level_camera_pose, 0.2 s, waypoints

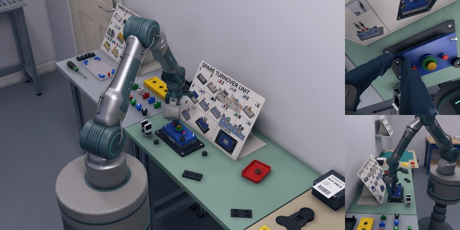R -14 1290 1760, 1 100 -1, -8 -1 -100, 23. Base. Camera 2218, -1 58 81, 100 2 0
R496823690501600499492499400023 B500500500

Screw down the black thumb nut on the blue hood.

R495823691500600500443500418000
